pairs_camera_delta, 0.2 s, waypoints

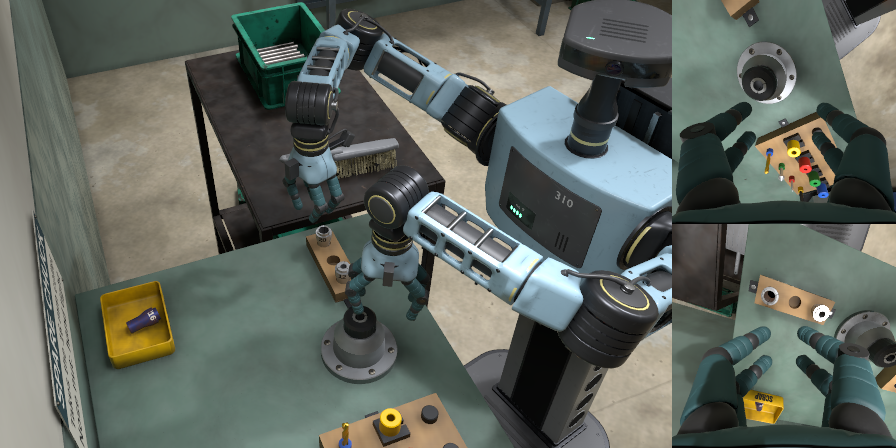R -41 -35 1256, 1 72 70, 65 53 -55, 27, tips 19 -21 131, 19 22 131, -19 22 131, -19 -22 131. L 79 122 1087, -1 72 70, 99 10 -9, 67, tips 19 42 131, 19 -41 131, -19 -41 131, -19 41 131. Base. Camera 1025, 0 -72 -70

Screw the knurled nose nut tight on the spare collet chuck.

R: position x=+0 y=+0 z=+0 rotation rx=+0.1 ry=+0.0 rz=+0.0 thumb thumb_x=+0 thumb_y=+0 thumb_z=+0 index index_x=+0 index_y=+0 index_z=+0 middle middle_x=+0 middle_y=+0 middle_z=+0 ring ring_x=+0 ring_y=+0 ring_z=+0 | L: position x=+45 y=+18 z=-30 rotation rx=+0.0 ry=-2.8 rz=-3.5 grip=-1 thumb thumb_x=+0 thumb_y=+0 thumb_z=+0 index index_x=+0 index_y=+0 index_z=+0 middle middle_x=+0 middle_y=+0 middle_z=+0 ring ring_x=+0 ring_y=+0 ring_z=+0 | base forward=+0 left=+0 turn_left=+0.0
